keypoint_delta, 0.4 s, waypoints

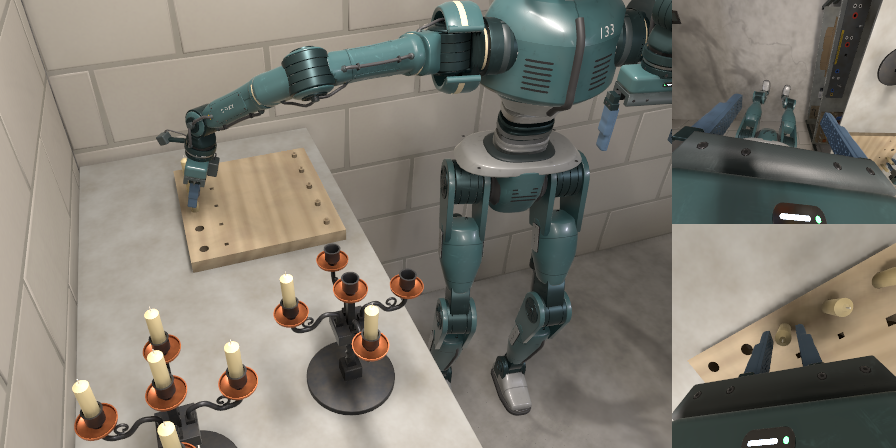R -348 852 1157, -26 97 0, -3 -1 100, 33. L 477 523 849, 0 100 0, -99 0 -10, 110. Base. Camera 1780, -1 63 78, 100 2 0

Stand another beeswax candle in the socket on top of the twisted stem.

R497510501499501499499501499 L500500500 B500500500
